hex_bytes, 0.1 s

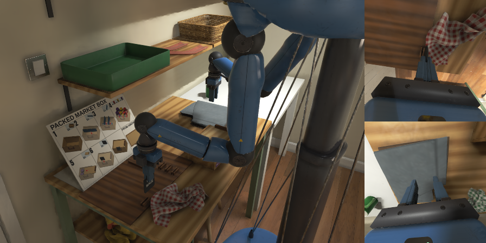R 176 659 1472, 0 100 0, -46 0 -89, 40. L -119 687 826, 0 100 0, 85 0 -53, 3. Base. Camera 815, 0 48 88, 100 0 0

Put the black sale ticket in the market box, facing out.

80080080080080080092C8A087A7D17F180B81FFFF800800800
